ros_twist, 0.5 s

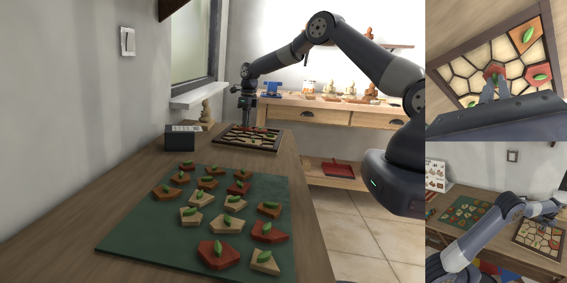R 572 -355 70, 0 0 -100, -21 -98 0, 12. Base. Camera 424 788 344, 24 -92 -30, -96 -26 5

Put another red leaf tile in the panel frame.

twist: {linear: {x: 0.000, y: 0.004, z: -0.002}, angular: {x: 0.00, y: 0.00, z: 0.00}}
gripper: {position: 0.000}
cmd_vel: {linear: {x: 0.000, y: 0.000}, angular: {z: 0.000}}
